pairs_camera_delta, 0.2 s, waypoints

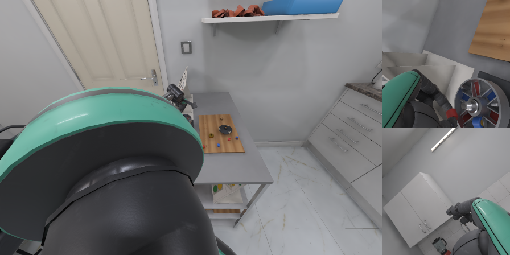R 551 -16 -120, 47 -61 64, 79 -3 -62, 96, tips 15 -12 123, 21 106 124, 4 106 125, -13 107 122, -28 104 102. L -68 -93 795, -28 62 73, -45 58 -67, 2, tips 15 -35 124, 16 -59 125, 7 -45 63, -10 -42 56, -22 -42 51. Base. Head 63 40. Camera 569, -3 -76 -65

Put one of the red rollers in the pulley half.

R: position x=+0 y=+0 z=+0 rotation rx=+0.0 ry=+0.0 rz=+0.1 | L: position x=+3 y=+23 z=+19 grip=-2 thumb thumb_x=+1 thumb_y=-10 thumb_z=-3 index index_x=+2 index_y=+9 index_z=-3 middle middle_x=+0 middle_y=+1 middle_z=+0 ring ring_x=+0 ring_y=+0 ring_z=+0 little little_x=+1 little_y=+1 little_z=+0 | base forward=+0 left=+0 turn_left=+0.0 | head pan=-0.3 tilt=-0.1
